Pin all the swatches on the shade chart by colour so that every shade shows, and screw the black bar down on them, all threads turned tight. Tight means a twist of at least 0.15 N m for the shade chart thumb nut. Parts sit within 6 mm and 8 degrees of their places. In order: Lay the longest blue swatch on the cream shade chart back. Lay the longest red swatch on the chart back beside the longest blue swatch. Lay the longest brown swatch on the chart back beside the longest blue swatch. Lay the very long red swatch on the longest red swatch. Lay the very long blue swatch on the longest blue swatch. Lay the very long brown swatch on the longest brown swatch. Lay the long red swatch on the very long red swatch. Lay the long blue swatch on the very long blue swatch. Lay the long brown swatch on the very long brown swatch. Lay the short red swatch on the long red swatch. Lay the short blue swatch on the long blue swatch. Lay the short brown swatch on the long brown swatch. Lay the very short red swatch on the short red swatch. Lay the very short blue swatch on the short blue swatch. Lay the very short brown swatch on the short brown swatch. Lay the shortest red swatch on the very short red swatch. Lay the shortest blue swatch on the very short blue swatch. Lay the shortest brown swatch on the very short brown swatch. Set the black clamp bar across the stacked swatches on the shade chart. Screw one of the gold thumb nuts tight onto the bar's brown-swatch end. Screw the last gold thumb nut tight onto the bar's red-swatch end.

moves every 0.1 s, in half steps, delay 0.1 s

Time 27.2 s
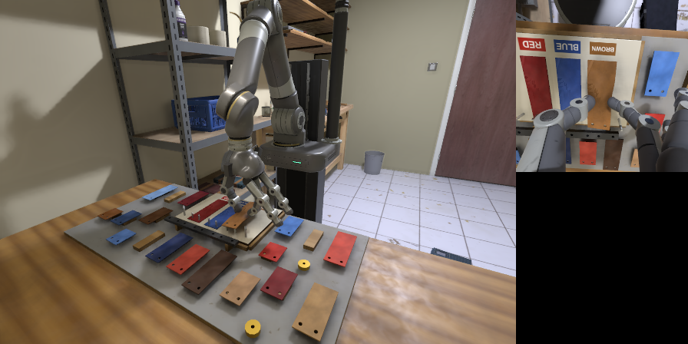C520 R489586402501600504585501448021t500476676i530620660m500520678r470620660e508456474

R500512500
R500512500
R500512500
R500512500
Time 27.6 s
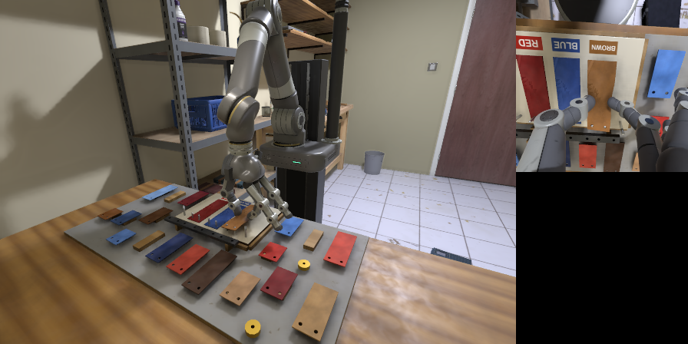C520 R489589402500600504585502448021t500476676i530620660m500520678r470620660e507456473

R500512500
hold
R500502500
hold
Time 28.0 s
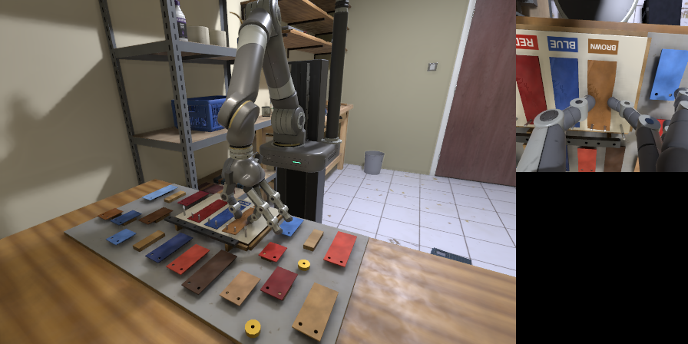C520 R489591402500600504585502448021t500476676i530620660m500520678r470620660e507457472

hold
hold
R500498500m500498499
Rt500499500i500502499m500502500r500502499
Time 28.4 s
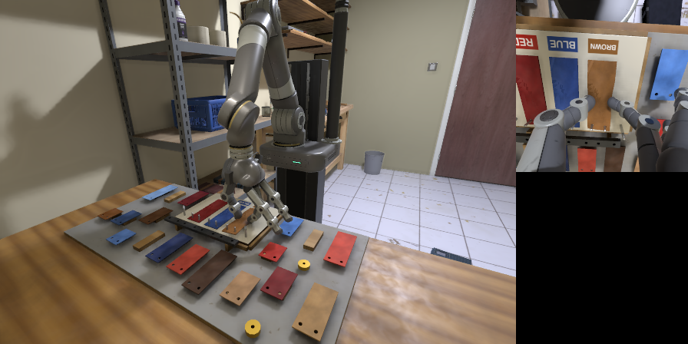C520 R489591402500600504585502448020t500476676i530620660m500520678r470620660e507457472

R500496500t500495500i500504497m500506500r500504497
R500492500t500494500i500504497m500507500r500504497
R505478498m500506500
R514468493
